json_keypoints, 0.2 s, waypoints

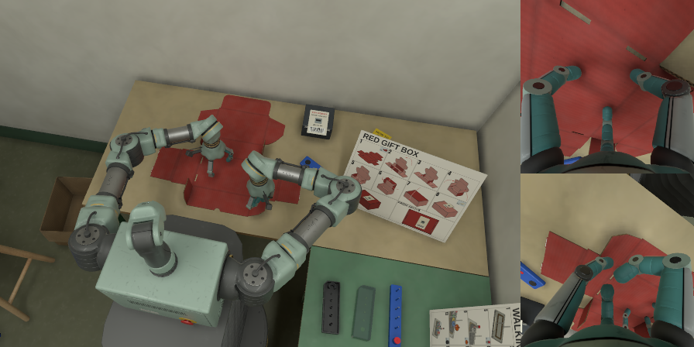R 410 -164 834, 0 -10 -100, -1 100 -10, 11, tips 0 3 146, 16 9 108, -17 10 109. L 551 55 777, 0 -1 -100, 49 87 0, 81, tips 0 45 146, 45 -24 146, -42 -24 146. Base. Camera -200 -277 2163, 47 10 -88, 21 -98 0
{"right": {"points": [410.1, -152.4, 953.5, 410.5, -179.4, 835.6, 410.2, -148.6, 832.6], "thumb": [0.0, 2.6, 146.2], "index": [16.1, 9.4, 108.0], "middle": [-16.6, 9.7, 108.6]}, "left": {"points": [551.2, 55.7, 897.0, 576.3, 98.8, 776.7, 526.4, 11.2, 777.2], "thumb": [0.0, 45.5, 146.4], "index": [44.9, -23.9, 145.8], "middle": [-42.5, -24.3, 146.2]}, "base": [0.0, 0.0, 0.000]}

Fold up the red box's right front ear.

{"right": {"points": [411.8, -203.9, 933.1, 412.0, -211.2, 812.2, 411.7, -178.9, 814.6], "thumb": [0.0, 3.0, 145.0], "index": [16.2, 9.5, 107.9], "middle": [-16.2, 9.0, 108.6]}, "left": {"points": [550.3, 56.7, 884.5, 575.6, 101.7, 764.6, 524.8, 12.1, 764.5], "thumb": [0.0, 49.6, 147.1], "index": [42.1, -24.3, 146.8], "middle": [-42.2, -24.5, 146.9]}, "base": [0.0, -0.1, 0.000]}
